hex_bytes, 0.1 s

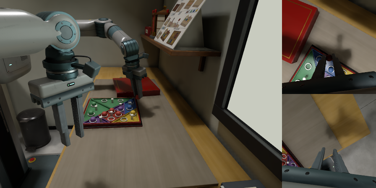R -169 278 342, 0 100 0, -55 0 -84, 31. L -1 353 795, 17 97 18, 72 0 -69, 24. Base. Camera 1247, 2 40 92, 100 -4 0

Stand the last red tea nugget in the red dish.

800800800800800800C256B08057AC81C80478CD48800800800
